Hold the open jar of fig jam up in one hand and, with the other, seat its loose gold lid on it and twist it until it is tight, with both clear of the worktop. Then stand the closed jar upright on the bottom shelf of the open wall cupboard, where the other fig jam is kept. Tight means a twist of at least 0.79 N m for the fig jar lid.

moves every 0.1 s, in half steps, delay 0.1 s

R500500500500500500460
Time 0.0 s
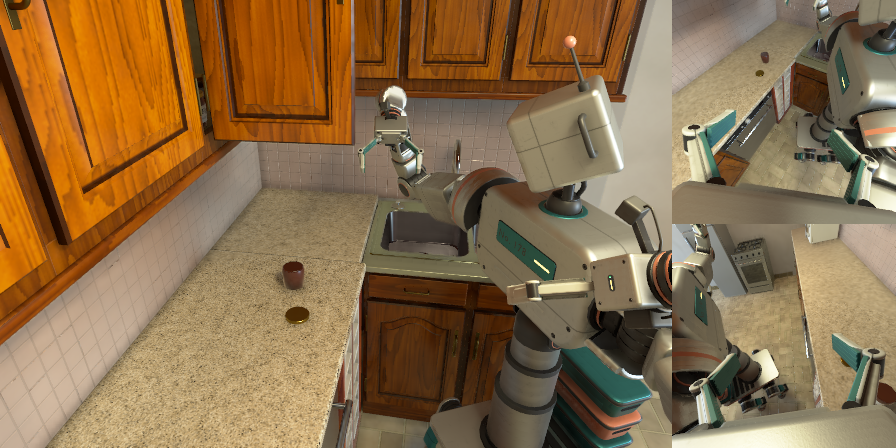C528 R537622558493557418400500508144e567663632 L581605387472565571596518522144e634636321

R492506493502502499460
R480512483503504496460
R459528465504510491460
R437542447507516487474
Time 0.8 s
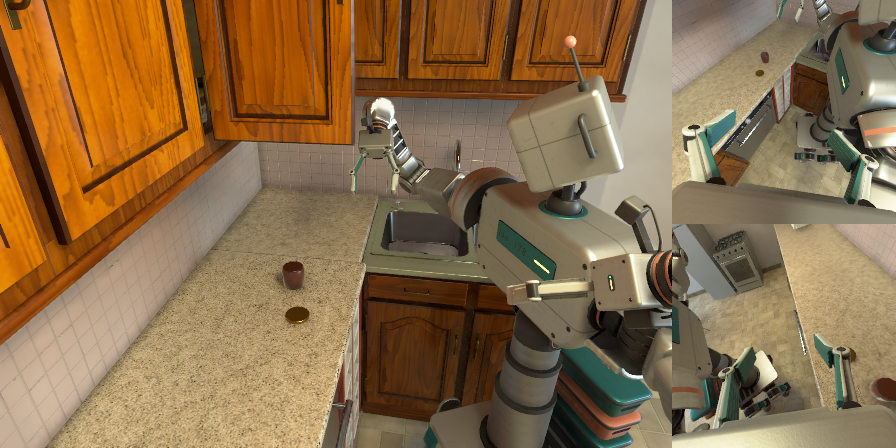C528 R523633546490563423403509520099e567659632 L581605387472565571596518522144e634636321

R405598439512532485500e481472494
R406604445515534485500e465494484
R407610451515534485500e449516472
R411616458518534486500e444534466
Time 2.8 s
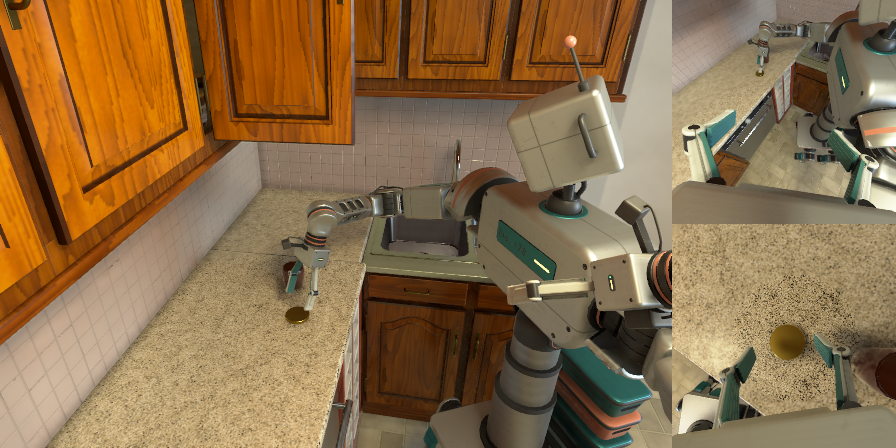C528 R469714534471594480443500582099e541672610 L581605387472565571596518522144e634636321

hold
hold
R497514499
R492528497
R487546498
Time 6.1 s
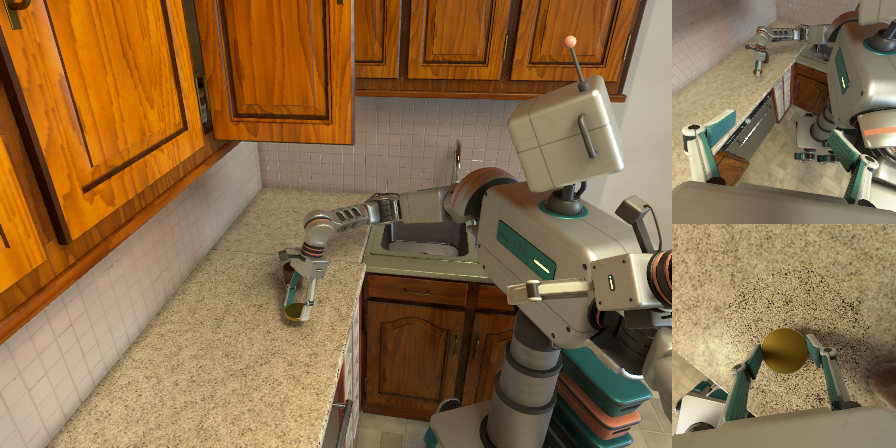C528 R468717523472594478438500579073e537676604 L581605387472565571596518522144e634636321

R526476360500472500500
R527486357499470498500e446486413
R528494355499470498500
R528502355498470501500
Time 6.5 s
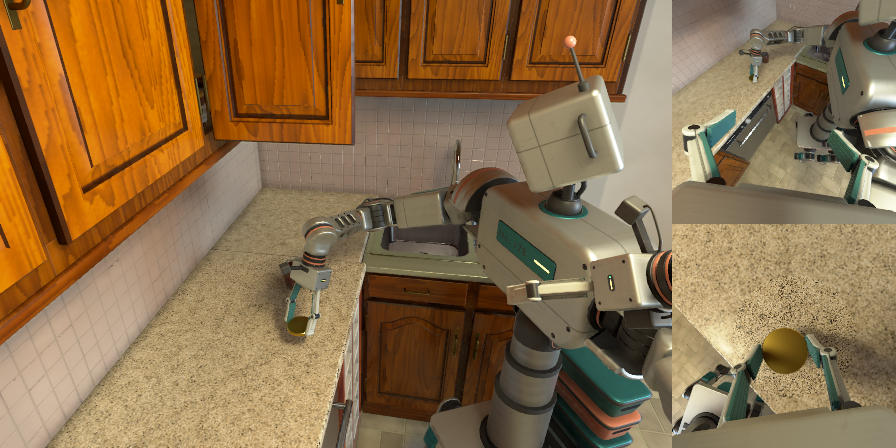C528 R472713501477594475427500568073e528675591 L581605387472565571596518522144e634636321

R530508354498470501500e460494401
R532516357498470501500e466494400
R530524363498472501500e473496399
R524534382498476501500e483508412
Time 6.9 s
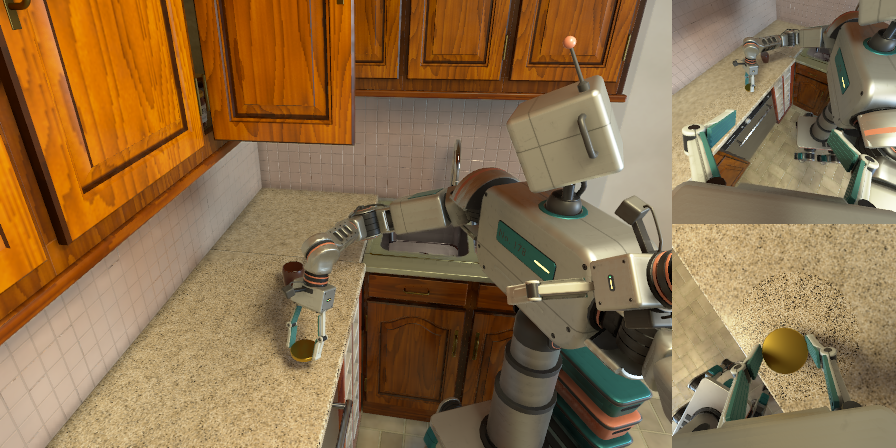C528 R477715478481594471416500555073e521673575 L581605387472565571596518522144e634636321

R521546406498482501500e494520427
R513554434498488501500e502530447
R509560457
R507550474
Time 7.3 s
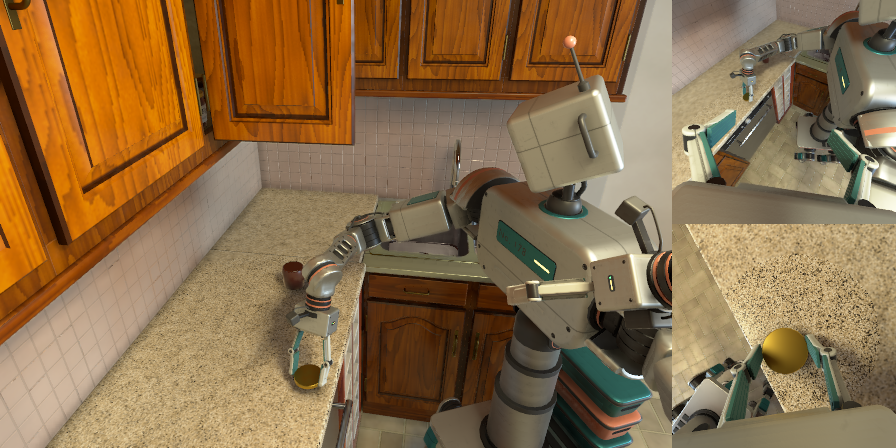C528 R480722463484594469411500546073e519675562 L581605387472565571596518522144e634636321

R503538485e504512491
hold
R501510497500500500518
hold
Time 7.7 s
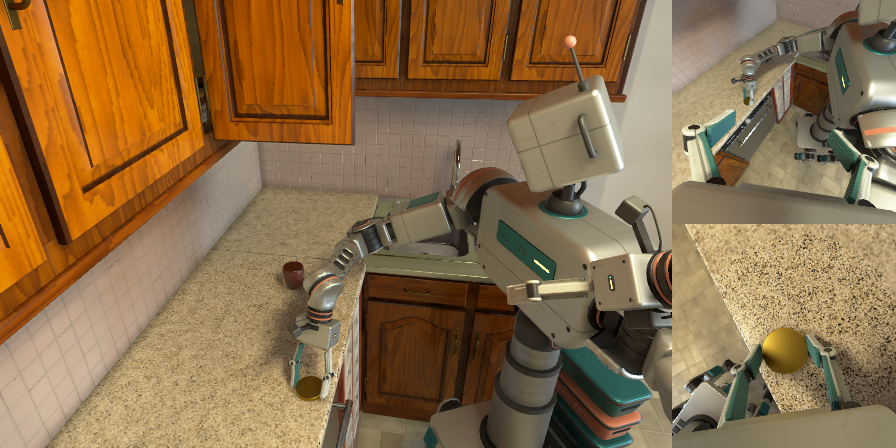C528 R480728461484594469411500546073e520678559 L581605387472565571596518522144e634636321

hold
hold
hold
hold
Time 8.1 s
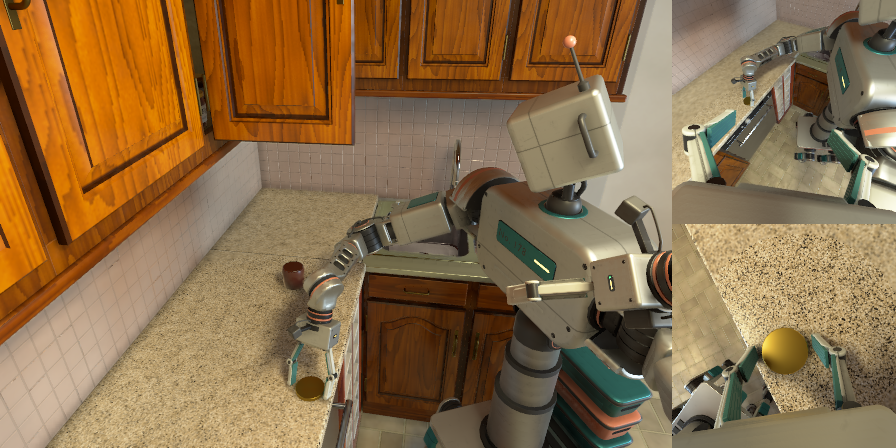C528 R480728461484594469411500546092e520678559 L581605387472565571596518522144e634636321

R500484500 L488510508499498498460
R501468506500500500521 L475524517497494495460
R500452531495498503500 L454546533493488490460
R502448564489494506500 L434564546491484487463
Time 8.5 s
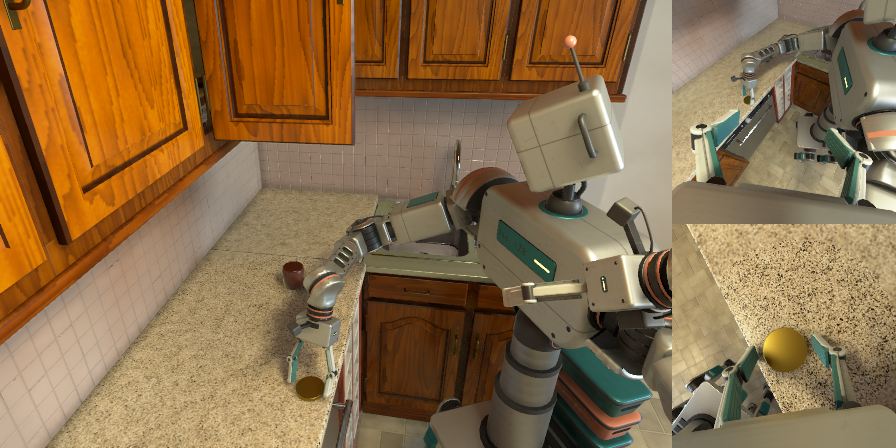C528 R480725461484594469411500546097e519677560 L578607389471566570596517523124e633637321

R503456597482492509500 L420578558489480483500
R504468620478490509500 L410586565488478481500
R504474633476490510500 L406588567485478481500
R501476637474490511500 L406590567485478481500
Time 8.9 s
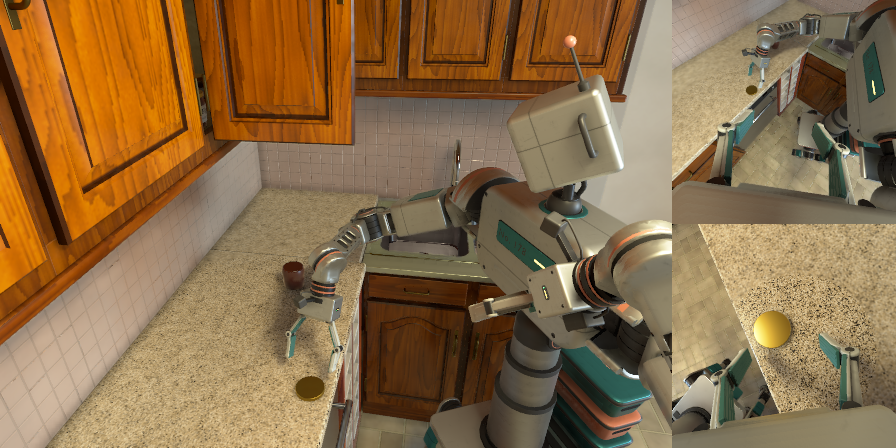C528 R481719476481589459409500542113e523676576 L566619398471573562594509533099e625638322

R499474638474490511500 L404590568485476481500
R498474639474492511500 L406590567485476481500
R495470638476492510500 L403590566485476481500
R490470638476494510500e601474621 L403590566485476481500
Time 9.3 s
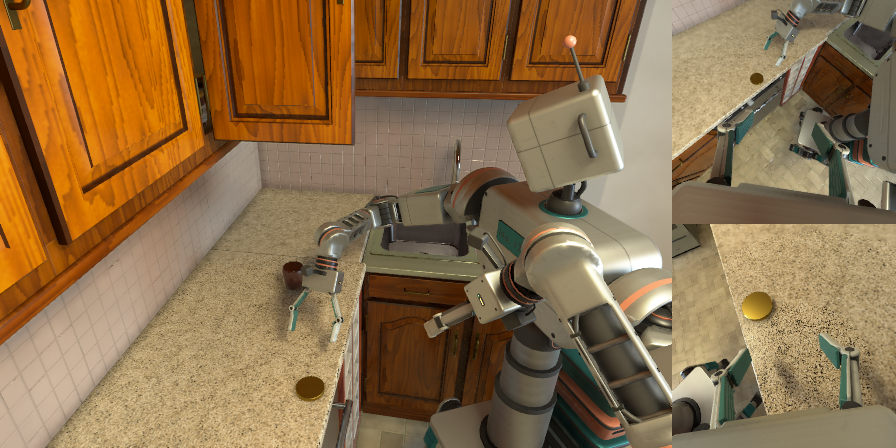C528 R481715498478581446407500538113e536677601 L551633408473580553590501544099e610639326

R488468637476496510500 L403592566485476481500
R485468636475498508500 L405592565486476482500
R483466637477502508500 L405592565485476483500
R481466636477504508500 L405594565485474483500
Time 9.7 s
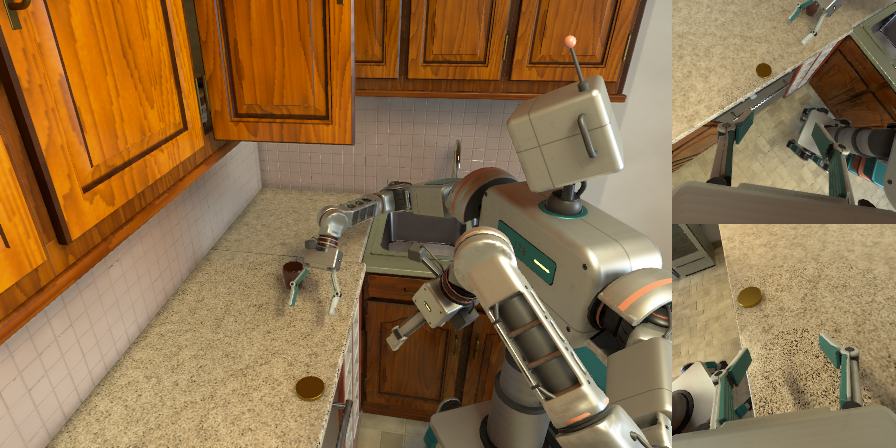C528 R479710520475572435407500536113e552672620 L535648419477587543584495555099e594639334

R479466637477506508500 L406594567484474481500
R478468635476508510500 L408594566485474483500
R478470631476510510500 L411592562485476483500
R477472625478514509500 L416588559485476485500
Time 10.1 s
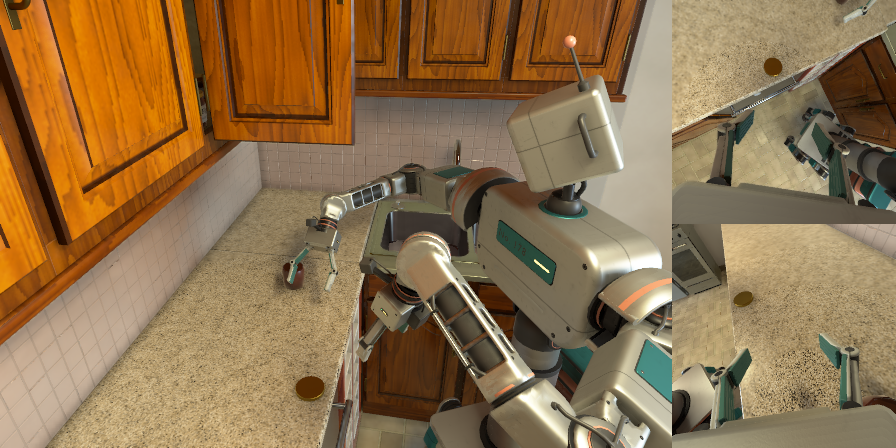C528 R476705542470562427408500538113e566660632 L521663429481593533575492566099e579640346

R476478618478516509500 L421586557486476487500e430518586
R475482617479520511500e532398513 L423584556486478487500
R479490619480524513500e531416508 L425586555487478489500
R480498626479532516500 L422592558486476487500
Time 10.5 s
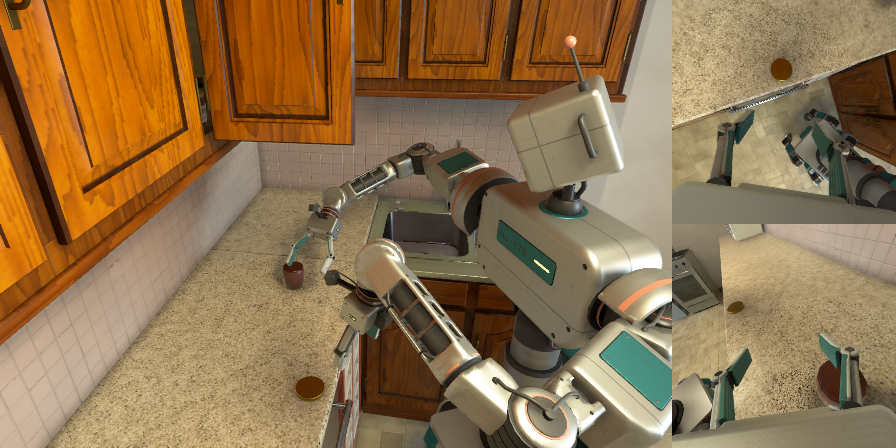C528 R473702561461551424411501546113e573643637 L508676439486596523565492575099e568642359

R483508624479536516500 L420598562485474488500
R487516613481536515500 L419602565486472489500
R490518593484532513500 L419604565484472490500
R495516564489524510500 L422606563485472492500
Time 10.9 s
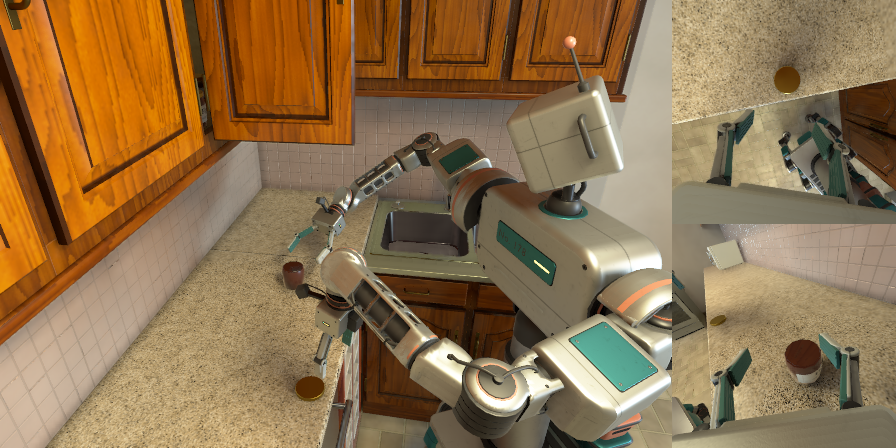C528 R470703579444539427421500561113e578634638 L495692449491599514554493584099e558645376

R495510539494516505500 L428602560485474492500
R497506520 L437592553488476495500
L450574542489480497500
R501500502 L466552526493486499500
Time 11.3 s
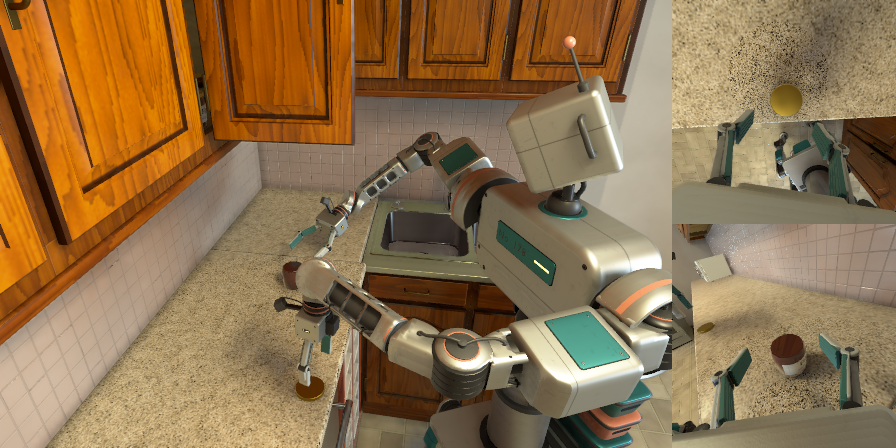C528 R469705586436535431427500568113e581634638 L484708458495600505541498591099e552648398

L480532517
L488516508498496501500
L495506503
hold
